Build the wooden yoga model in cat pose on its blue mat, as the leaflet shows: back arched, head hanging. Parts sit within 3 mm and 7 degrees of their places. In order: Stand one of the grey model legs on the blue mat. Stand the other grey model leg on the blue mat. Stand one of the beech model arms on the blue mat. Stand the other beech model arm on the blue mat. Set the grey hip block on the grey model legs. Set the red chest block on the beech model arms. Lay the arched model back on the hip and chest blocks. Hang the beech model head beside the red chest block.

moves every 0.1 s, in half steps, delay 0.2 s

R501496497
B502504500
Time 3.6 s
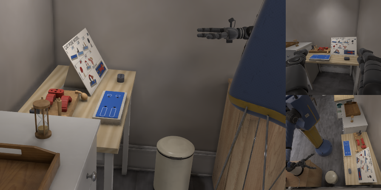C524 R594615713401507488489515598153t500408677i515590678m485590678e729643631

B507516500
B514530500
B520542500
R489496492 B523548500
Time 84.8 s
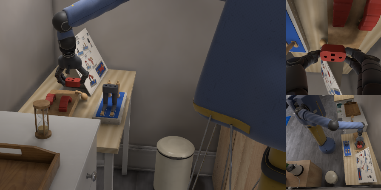C524 R431668657500590544400499503068t500453676i515543678m485543678e520534654

R603454518e561434549
R603454518499502498500e559430543
R603454518499504498500e566448546
R598462518e572466550
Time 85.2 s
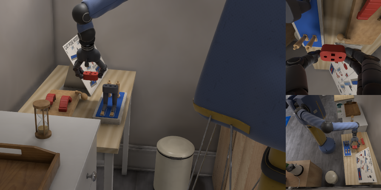C524 R453659661501590543400499504068t500453676i515543678m485543678e534520666

R576488514
R550514509499502498500
R526530502
R508528498499502498500
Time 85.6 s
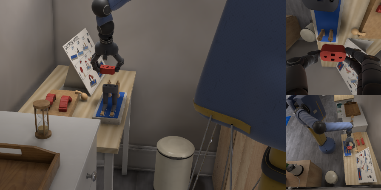C524 R471654664502590543400499505068t500453676i515543678m485543678e546516674

R501516497
R501504497
hold
hold
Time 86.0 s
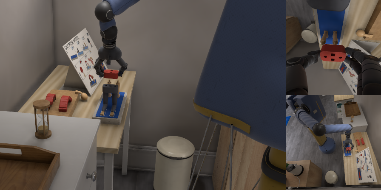C524 R473660665503591542400500506068t500453676i515543678m485543678e546519675

hold
hold
R498496496
hold
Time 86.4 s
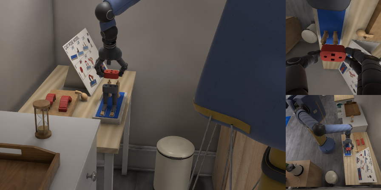C524 R473660665503591542400500506068t500453676i515543678m485543678e546519675

R500496496
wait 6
R503496496
R505496493
R507498492
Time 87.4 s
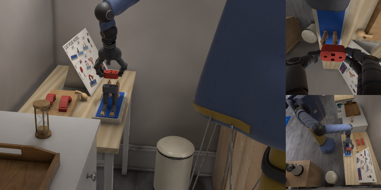C524 R473660664503591542400500506068t500453676i515543678m485543678e546519674

R507498492
R509500491500498500500
R509500491
R509500491
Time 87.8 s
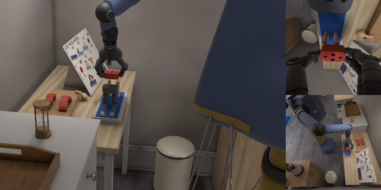C524 R474660663502591542400500506068t500453676i515543678m485543678e546520675

R509500491
R509502491
R509504491
R506504494e500500500
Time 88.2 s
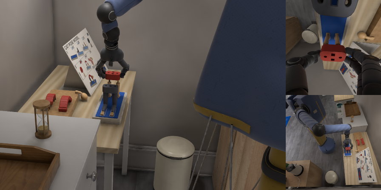C524 R476661662502591542400500505068t500453676i515543678m485543678e546520675

R503502496e496500497
R501500497e501506502
R500502496
R501502497
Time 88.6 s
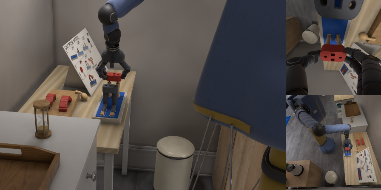C524 R477662661502591542400500505068t500453676i515543678m485543678e546520675

R501502497
R501502497
R501504497
R501504497
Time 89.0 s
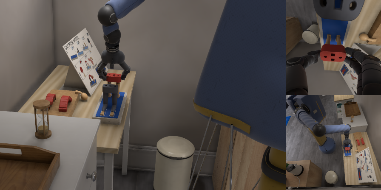C524 R477663661502591542400500505068t500453676i515543678m485543678e546521675

R501506497
R500506496
R500506496
R501504497
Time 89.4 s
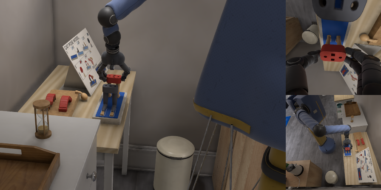C524 R477665661502591542400500505068t500453676i515543678m485543678e545523675

R501496497
hold
hold
hold
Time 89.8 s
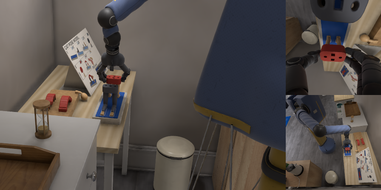C524 R476665661502591542400500505068t500453676i515543678m485543678e545523675

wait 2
Rt500520497m500482497
Rt500510499i500492499m500491499
Rt500499500i500501500m500500501
Rt500499500i500502500m500502500
Rt500498500i500503500m500503500
Rt500497500i500504500m500504500
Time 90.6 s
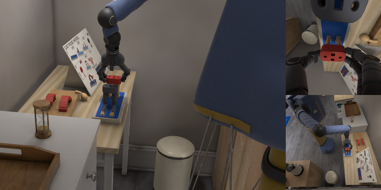C524 R477665661502591542400500505071t500451676i515545678m485544679e545523675

Rt500493500i500508500m500508500
Rt500494500i500506500
Rt500497500
hold
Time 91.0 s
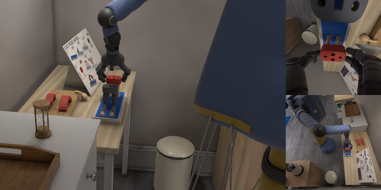C524 R477666661502591542400500505082t500447677i515550678m485550679e545523675

Rt500501500
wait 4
R500486496
R501468493
R497452490500498500500
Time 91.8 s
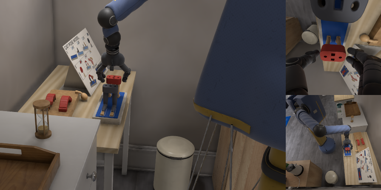C524 R477665661502591542400500505085t500445677i515552678m485553678e546523675

R490442485498498501500
R466456471496500500500e483480484
R435480451493500499500e452500467
R414500437493500499500e432518453
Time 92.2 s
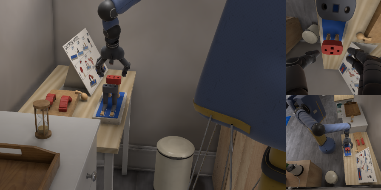C524 R473655658501591541400500504085t500445677i515552678m485553678e546517674

R407506432493498499500e430524449
R410506435494498501500e434524449
R415506435494498501500e439524449
R415504435492498502500e439526446
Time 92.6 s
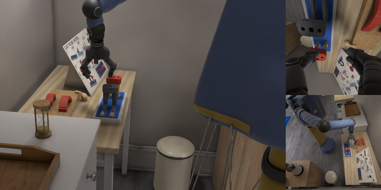C524 R455657645502593536400501504085t500445677i515552678m485553678e531520663

R413504436492498502500e440528444
R413506436494500501500e440530439
R413506436494500501500e440530435
R420504441494498501500e450524441
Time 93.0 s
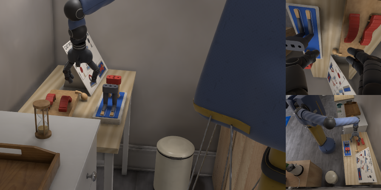C524 R436658632502595531400501503085t500445677i515552678m485553678e518525651

R434504449495498503500e453504439
R456506465496498502500e463494447
R478512480496500502500e480504472
R493514492
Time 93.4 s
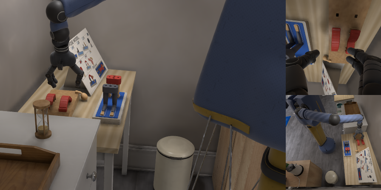C524 R422660622502596527400501502085t500445677i515552678m485553678e508525638

R499508498
hold
hold
hold
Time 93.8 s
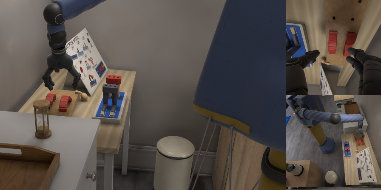C524 R421662622501597526400501503085t500445677i515552678m485553678e507527638

hold
hold
hold
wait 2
R503516501t500504500i500496500m500496500
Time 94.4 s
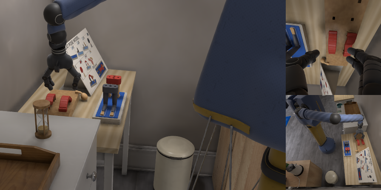C524 R421662622501597526400501503085t500445677i515552678m485553678e507527638

R506536506t500505500i500495500
R509548509502500499500t500505500i500495500m500495500
R507548510t500505500i500495500m500495500
R505544504t500505500i500495500m500495500
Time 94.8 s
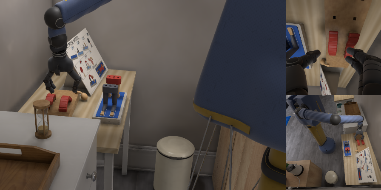C524 R422669623502597526400501503077t500450677i515548678m485549678e507531638

R504536503t500505500i500495500m500495500
R502528499t500505500i500495500m500495500e494524492
R502524499t500505500i500495500m500495500e493518490
R499512498t500505500i500495500m500495500e491512491
